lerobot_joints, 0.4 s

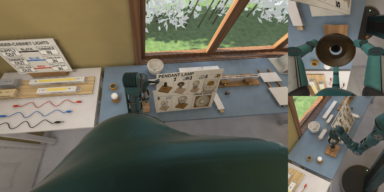R joints 9 11 128 -21 -103 -158, 426 -92 987, 1 1 -100, -74 67 0, 104, tips 0 -62 152, 52 30 152, -52 30 153. Torso joints 734. Base. Camera 89 -18 1610, 45 -13 -89, -28 -96 0
{"j1.pos": 8.8, "j2.pos": 11.1, "j3.pos": 128.4, "j4.pos": -21.0, "j5.pos": -103.5, "j6.pos": -158.1, "grip.pos": 71, "thumb_x.pos": 0.0, "thumb_y.pos": -62.0, "thumb_z.pos": 152.2, "index_x.pos": 51.8, "index_y.pos": 29.9, "index_z.pos": 152.4, "middle_x.pos": -51.5, "middle_y.pos": 29.8, "middle_z.pos": 152.6, "t1.pos": 734.3, "forward.pos": 0.0, "left.pos": 0.0, "turn_left.pos": 0.0}

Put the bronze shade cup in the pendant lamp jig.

{"j1.pos": 7.7, "j2.pos": 10.6, "j3.pos": 127.7, "j4.pos": -21.6, "j5.pos": -102.7, "j6.pos": -157.0, "grip.pos": 60, "thumb_x.pos": 0.0, "thumb_y.pos": -57.7, "thumb_z.pos": 152.3, "index_x.pos": 46.8, "index_y.pos": 26.9, "index_z.pos": 152.5, "middle_x.pos": -46.3, "middle_y.pos": 26.6, "middle_z.pos": 152.6, "t1.pos": 734.3, "forward.pos": 0.1, "left.pos": 0.0, "turn_left.pos": 0.0}
